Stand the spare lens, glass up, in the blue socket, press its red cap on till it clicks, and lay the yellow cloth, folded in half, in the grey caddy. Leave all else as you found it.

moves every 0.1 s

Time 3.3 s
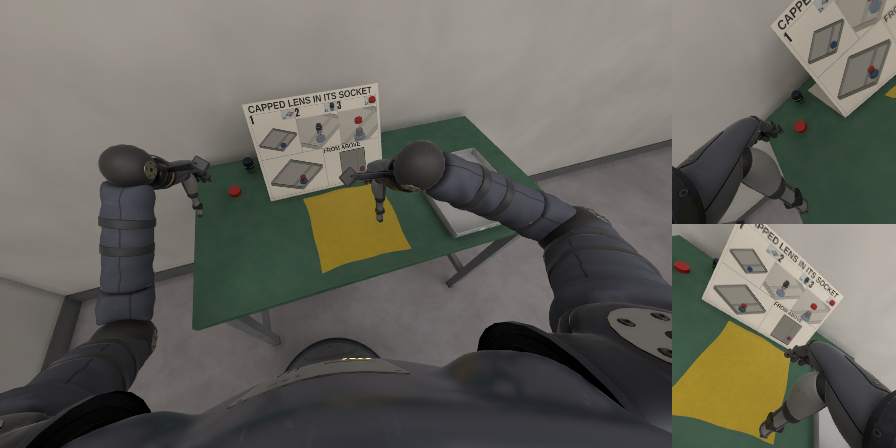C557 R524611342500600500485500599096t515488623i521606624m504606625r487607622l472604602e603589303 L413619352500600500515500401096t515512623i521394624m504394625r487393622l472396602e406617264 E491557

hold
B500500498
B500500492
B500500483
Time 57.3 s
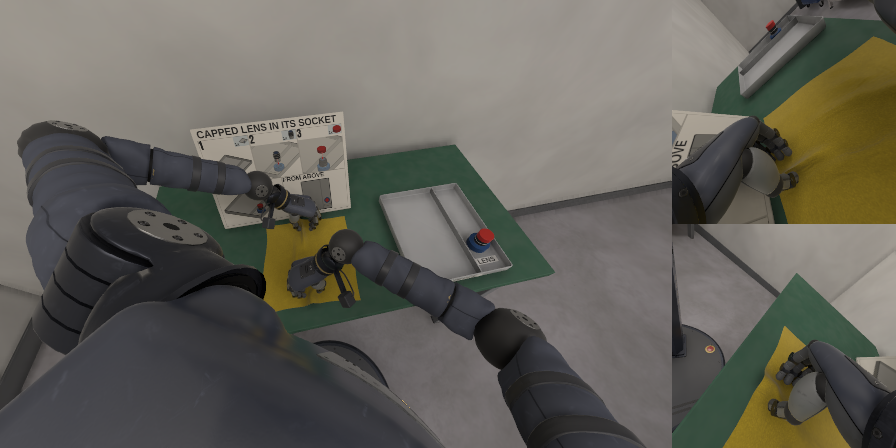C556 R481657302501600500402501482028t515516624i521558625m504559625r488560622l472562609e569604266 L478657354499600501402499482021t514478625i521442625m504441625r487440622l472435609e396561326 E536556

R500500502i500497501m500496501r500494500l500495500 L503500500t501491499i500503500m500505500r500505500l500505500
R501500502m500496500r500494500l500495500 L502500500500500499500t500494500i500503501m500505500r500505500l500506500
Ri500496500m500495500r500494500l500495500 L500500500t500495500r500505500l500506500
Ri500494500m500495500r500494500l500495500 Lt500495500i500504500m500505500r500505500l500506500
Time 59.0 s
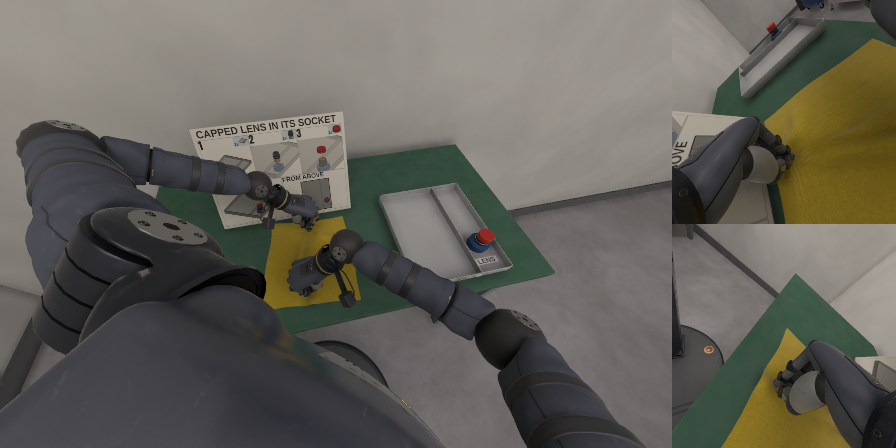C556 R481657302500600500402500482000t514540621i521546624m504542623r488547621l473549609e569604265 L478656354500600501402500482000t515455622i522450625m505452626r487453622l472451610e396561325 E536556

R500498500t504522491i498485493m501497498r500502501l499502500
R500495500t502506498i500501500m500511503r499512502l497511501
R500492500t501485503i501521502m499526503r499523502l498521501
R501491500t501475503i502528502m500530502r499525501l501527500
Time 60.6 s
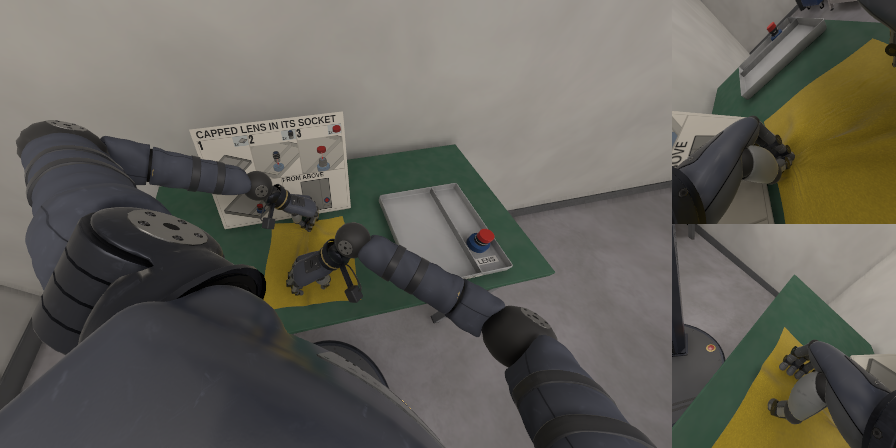C556 R484654303501600500402501482046t515516625i521577625m504577625r488578622l473580609e572602266 L478657354500600501402500482000t515455622i522450625m505452626r487453622l472451610e396561326 E536556

R499512499
R499508499
R498506500
R497504499
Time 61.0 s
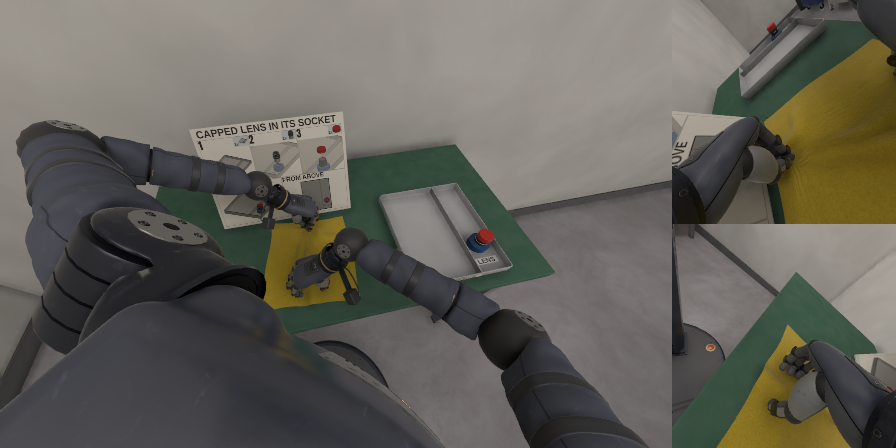C556 R483657303500600500402500482046t515515625i521576625m504577625r488578622l473580609e571604265 L478656354500600501402500482000t515455622i522450625m505452626r487453622l472451610e396561326 E536556

R498503499 L500500500
hold
Rt500502500m500501501
Ri500503501
Rt500507500i500498501m500497501r500495500l500495500
R498503499i500496501m500496501
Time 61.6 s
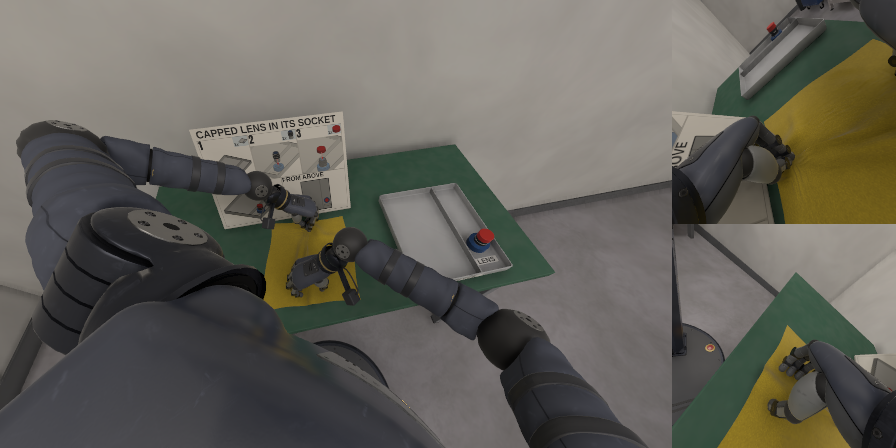C556 R483657303500600500402500482042t515517625i521574626m504575625r488575622l473577609e570604265 L478656354500600501402500482000t515455622i522450625m505452626r487453622l472451610e396561326 E536556

R496503499i500495500m500495500r500494500l500495500
R496503499t500506500i500494500m500494500r500494500l500495500
R497503500i500494500m500495500r500494500l500495500
R496503500t500502500i500495500m500495500r500494500l500495500
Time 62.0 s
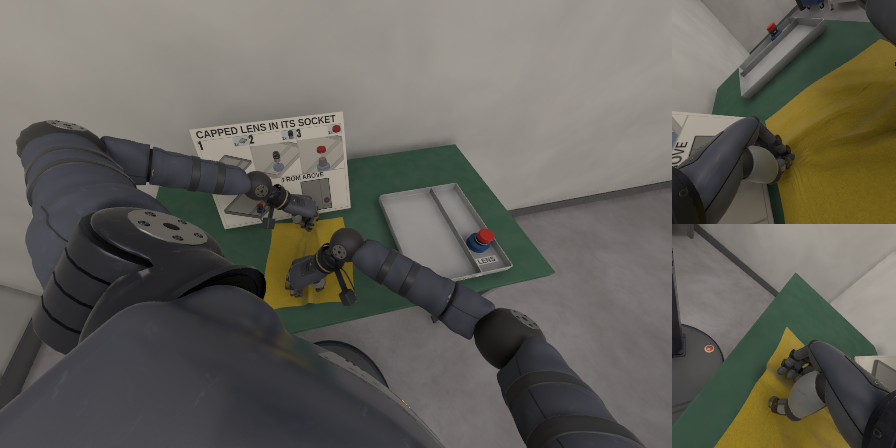C556 R481657303500600500402500482033t515520625i521567626m504568626r488568622l472571609e569604265 L478656354500600501402500482000t515455622i522450625m505452626r487453622l472451610e396561326 E536556

R496503500i500494500m500494500r500494500l500495500
R496503500i500494500m500495500r500494500l500495500
R496503500t500502499i500494500m500495500r500494500l500495500
R496503501i500494500m500494500r500494500l500495500
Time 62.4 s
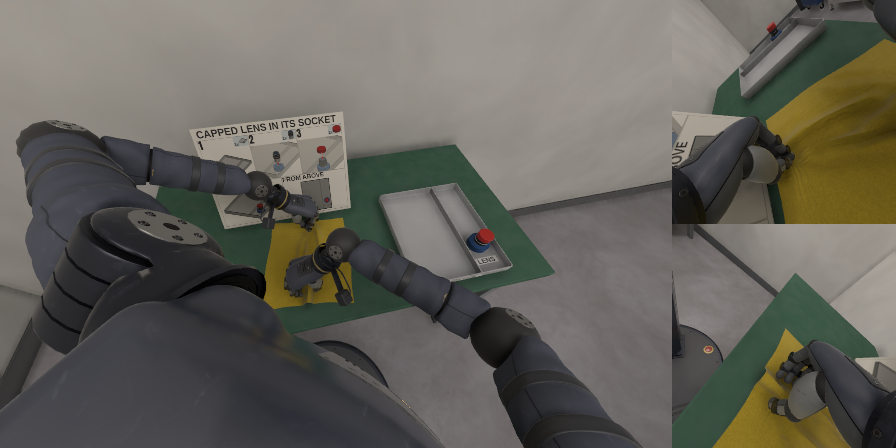C556 R479657302500600500402500482029t515518625i521561626m504562625r488561622l472565609e567604266 L478656354500600501402500482000t515455622i522450625m505452626r487453622l472451610e396561326 E536556

R497503501i500494500m500495500r500494500l500495500
R499502501i499495500m500495500r500494499l500495500
R500501502500501500500i499495500m500495500r500494499l500495500
R501500502i500494500m500494500r500494500l500495500
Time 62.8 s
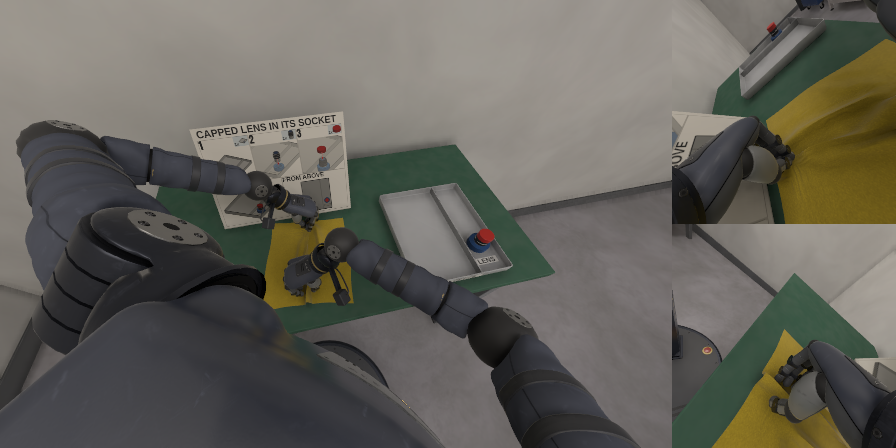C556 R478657303500600500401500483019t515520624i521554626m504555626r488553621l472558609e567604266 L478656354500600501402500482000t515455622i522450625m505452626r487453622l472451610e396561326 E536556

Ri500494499m500494500l500495500
Ri500494498m500494499r500495500l500495500
Rt500504500i500498499m500498499l501493500
Rt501518497i499493498m501497498
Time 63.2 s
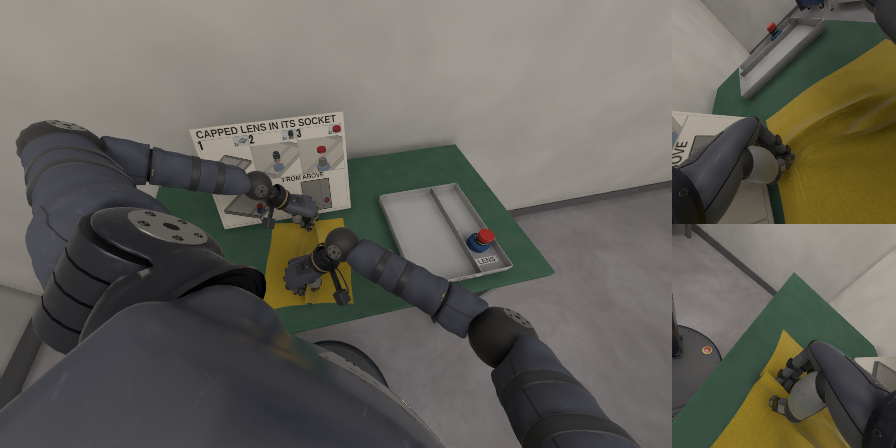C556 R479657303500600500401500483012t515522624i521548624m504549625r487547622l472551609e567604266 L478656354500600501402500482000t515455622i522450625m505452626r487453622l472451610e396561326 E536556

Rt503531491i498487494m501494496
Rt504537485i498482491m501490495
Rt503531487i497483491
Rm500492497
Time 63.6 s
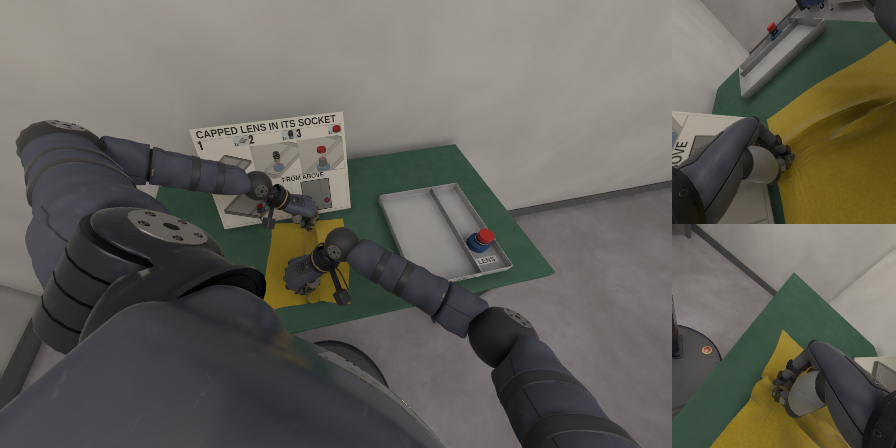C556 R479657303500600500401500483000t516533623i521546624m505547624r488547622l473549609e567604266 L478656354500600501402500482000t515455622i522450625m505452626r487453622l472451610e396561325 E536556

Rt503531486m500490496
R500501499t503532485
Rt503533485
R500500499 L500499500
R500499499m502493496 L500498500
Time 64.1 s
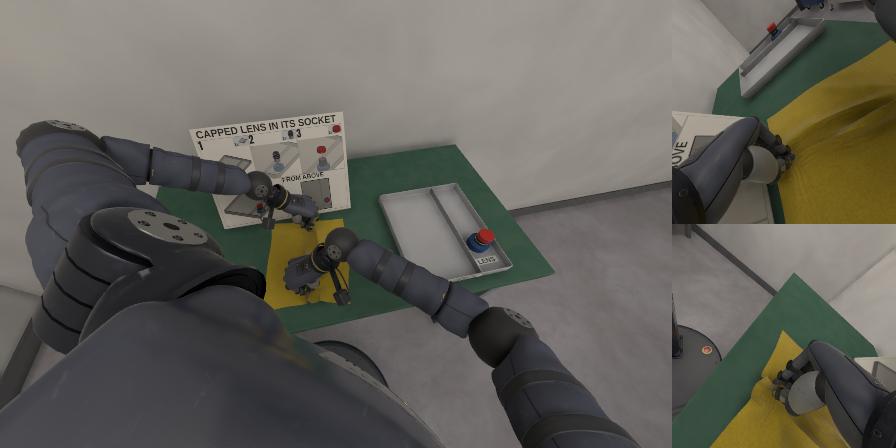C556 R479657303500600500401500483000t517534623i521547624m503544624r488547622l473549609e567604266 L478656354500600500402500482000t515455622i522450625m505452626r487453622l472451610e396561325 E536556

R500497500 L500496500
R500495500t503532485 L500494500
R500492500 L500493500
R500491499 L500491500
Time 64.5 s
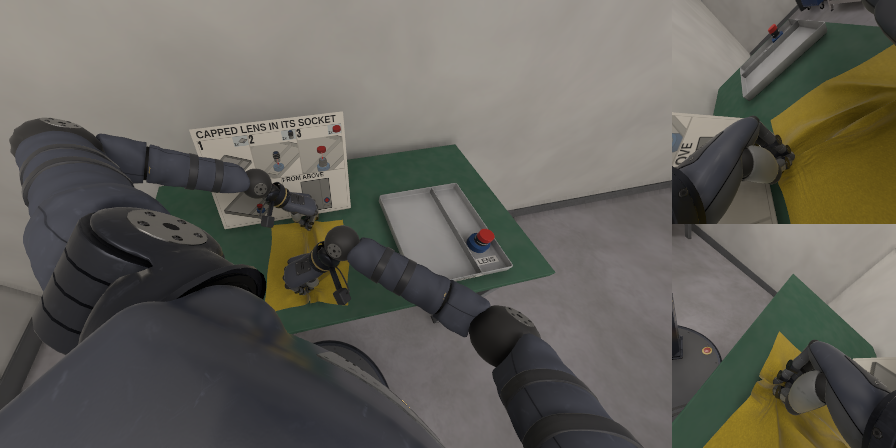C556 R479654303500600500401500483000t517536623i522548625m503543624r488547622l473549609e567604266 L478654354500600500402500482000t515455622i522450625m505452626r487453622l472451610e395560325 E536556

R500491499 L500490500
R500491500 L500491500
R500492500 L500493500
R500494500 L500494500
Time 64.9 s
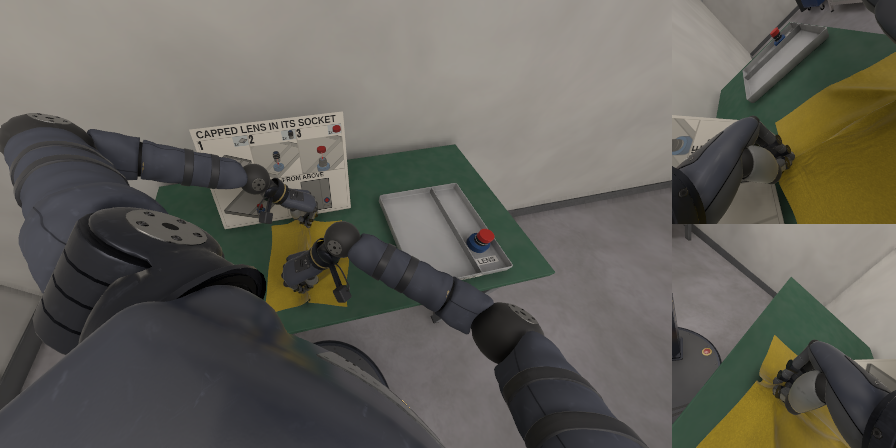C556 R479651302500600500401500483000t517536623i522548625m503543624r488547622l473549609e568602267 L478650354500600501402500482000t515455622i522450625m505452626r487453622l472451610e394557324 E536556

R500497500
hold
hold
hold
R504488501 L504489501
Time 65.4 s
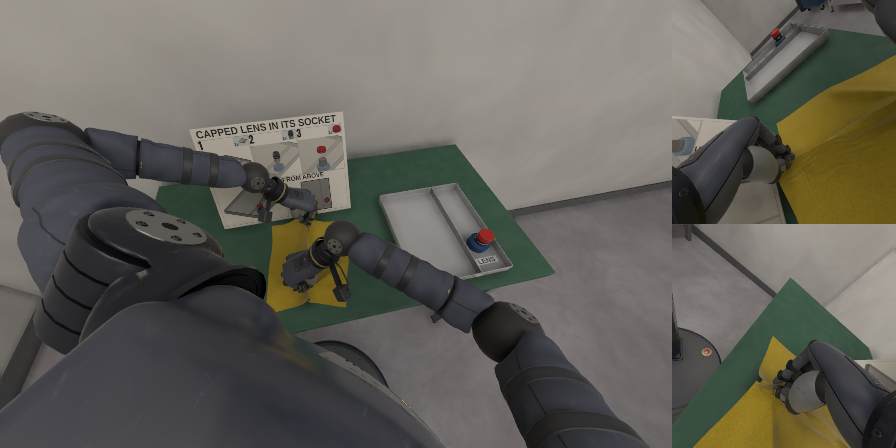C556 R479650303500600500401500483000t517536623i522548625m503543624r488547622l473549609e568602267 L478650354500600500402500482000t515455622i522450625m505452626r487453622l472451610e394557324 E536556

R509476502 L508477502
R515468503 L513468503
R520464504e520481507 L517464503501500500500
R524464505e526470510 L520464505
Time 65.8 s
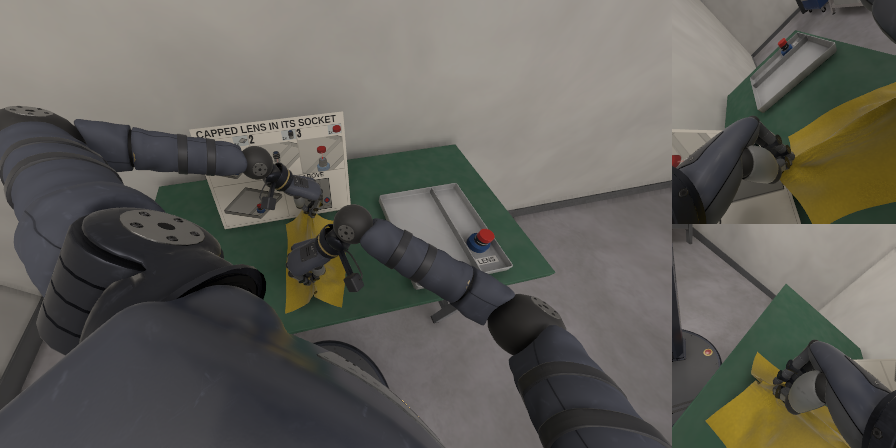C556 R485637304500600500401500483000t517536623i522548625m503543624r488547622l473549609e574596270 L483637355500600501402500482000t515455622i522450626m505452626r487453622l472451610e394554324 E536556

R527465505500499500500e529463510 L523466506502500501500
R529468507e529463506 L526468506502500501500
R532471507e529464502 L528470506503499500500
R534474508e527471497 L530473507503499500500
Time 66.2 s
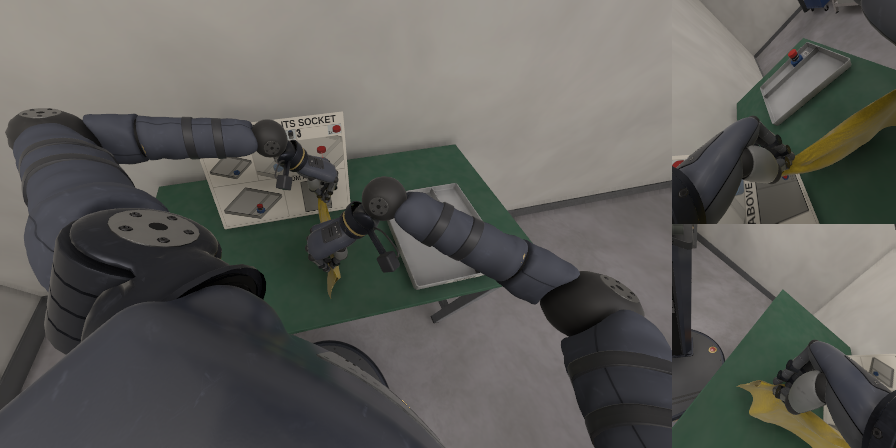C556 R495624306500600500402500482000t517536623i522548625m503543624r488547622l473549609e587580272 L492624357499600504402500482000t515455622i522450626m505452626r487453622l472451610e397558327 E536556

R537477508e524481493 L532477507503500501500
R539483509e523489489 L534483508503500501500
R541489509500499500500 L535488509503500500500
R542493510 L536493509503500500500
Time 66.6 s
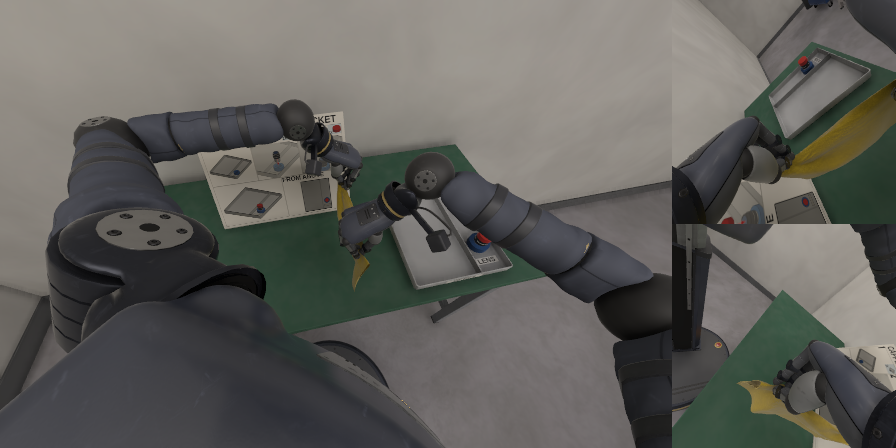C556 R514615311500600500402500482000t517536623i522548625m503543624r488547622l473549609e597574268 L509615361498600509402500482000t515455622i522450626m505452626r487453622l472451610e408566336 E536556

R543497510 L537497509503500501500
R543499510 L537500509503500501500
R543501510 L537501508502499500500m500509495
R543503510 L537503508502499500500
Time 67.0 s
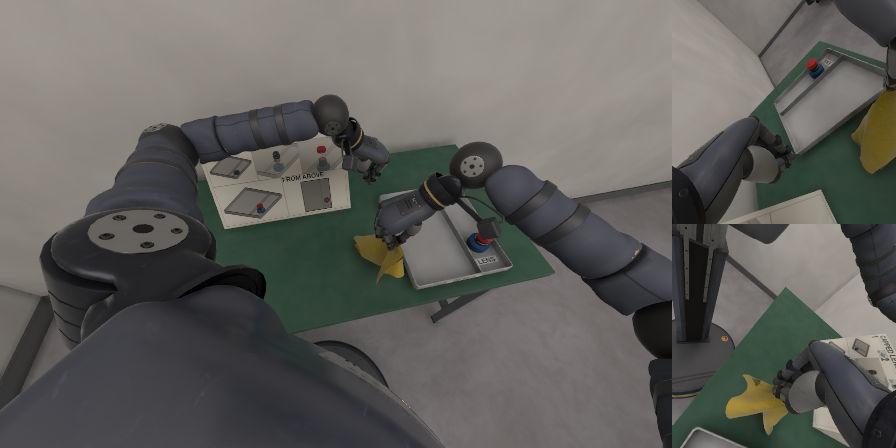C556 R533614315500600500402500481000t517536623i522548625m504543623r488547622l473549609e605574261 L525614365497599512402500481000t515454622i522450625m505455624r487453622l472451610e424574343 E536556

R542506509 L536506508503500500500
R537512508 L533512507t505473485i497518491m500504496r500496500l501496500e532509508
R532519507 L530518506
R526522505499499499500 L526521505501500500500t504475487i497518491
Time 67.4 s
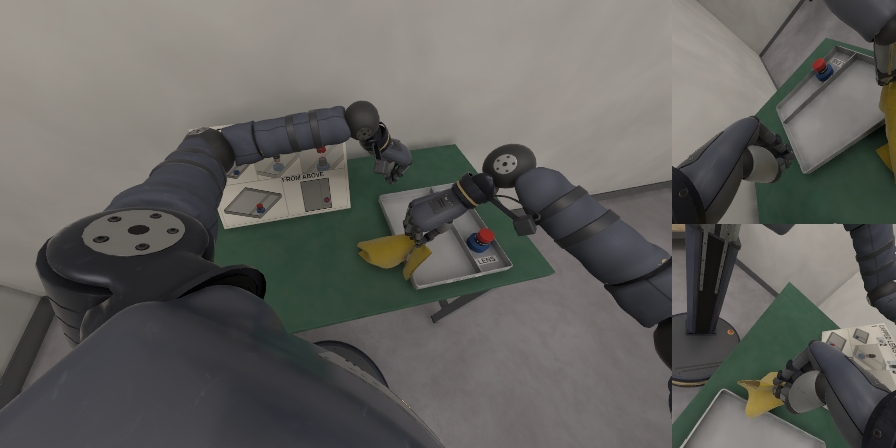C556 R548618318499600501402499481000t517536623i522548625m504543623r488547622l473549609e608575257 L538618368497599514402500481000t515453622i522449626m505454624r487451622l473449609e439579347 E536556

R522522504 L523522505t502485492i499514494m499502498
R521521504 L521522504t501493496i499509497m498500500
R522521504 L521521504t499502499i498503499m498498501
R522521504 L521521504501500500500t499507501i497500500m499497501
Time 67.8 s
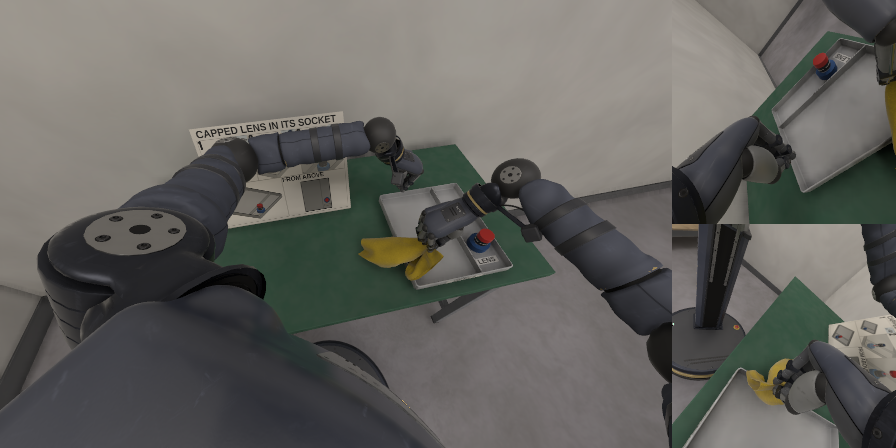C556 R560629320500600500402500481000t517536623i522548625m504543623r488547622l473549609e608579255 L550629371497599515402499481000t514453621i523449626m503452624r487449622l473447610e449584347 E536556

R522521504 L521521504i499501500
R521522504 L522521504
R521522505 L522521504501500499500
R521521505 L521521504
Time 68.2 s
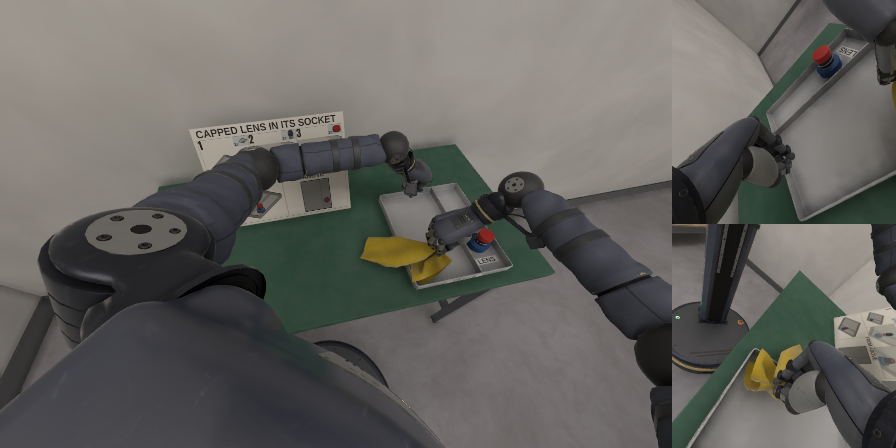C556 R569638322500600500402500481000t517536623i522548625m503543624r488547622l473549609e607582255 L559638372497599516402500481000t513458622i522450626m503449625r487449622l473447610e459588345 E536556

R521520504 L521521505501500500500m500501500
R522521504 L522521504
R522521504 L522520504501500500500m501501500
R520519504 L520519504
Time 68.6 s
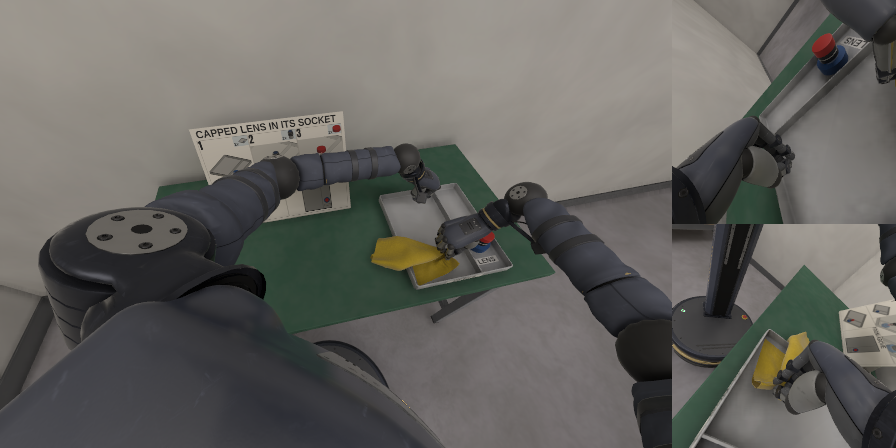C556 R578647324500600500402500481000t517536623i522548625m503543623r488547622l473549609e604584257 L568646374496599516402499481000t513458622i522450626m503450625r487449622l473447610e470591342 E536556

R517516503 L517516504
R514512503 L514512503t501500500
R510509502 L510508502t501499500i499501499m500501499
R506505501 L505504501
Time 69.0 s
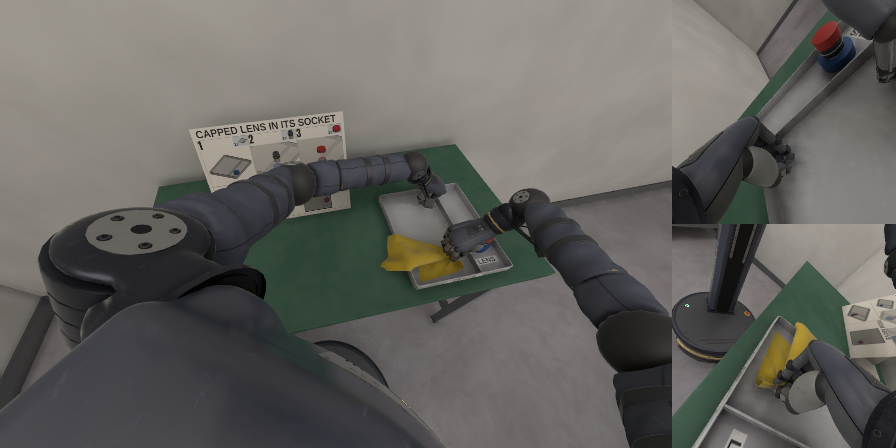C556 R585653325500600500402500481000t517536623i522548625m503543623r488547622l473549609e601585260 L575653376496599516402499481000t514458622i522450626m504450625r487449622l473447610e479593339 E536556

hold
hold
Li500502500
hold
